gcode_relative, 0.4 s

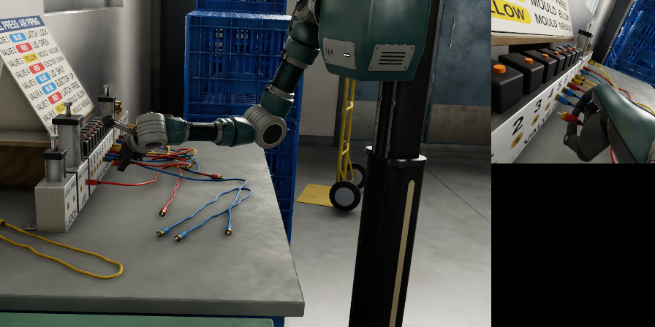R 530 -353 40, 30 -35 -89, -22 -93 30, 2, tips 18 35 106, 18 57 108, 6 46 61, -10 44 54, -22 43 50. Base. Camera 776 1119 492, -37 -89 -28, -93 37 5

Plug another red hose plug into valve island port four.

G91 G1 X3.4 Y-2.0 Z-0.6 A-0.1 B-0.4 C-1.5 S0.0
M100 (middle) 0.0 -1.2 1.4
M100 (ring) 0.1 -0.3 1.7
M100 (little) 0.7 -1.0 1.0
